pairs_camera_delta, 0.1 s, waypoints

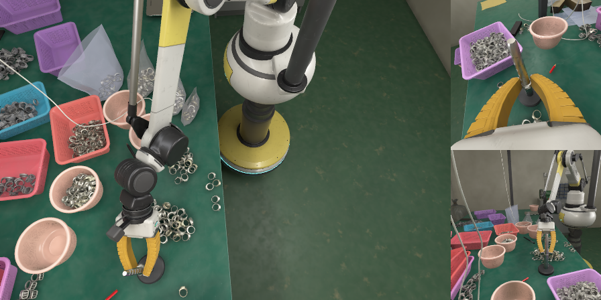R -217 309 612, -6 96 29, -100 -8 4, 20. Camera 784, 0 -40 -92

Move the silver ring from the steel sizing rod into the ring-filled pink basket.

position x=+0 y=-8 z=-18 rotation rx=+0.0 ry=+0.3 rz=+0.6 grip=-3
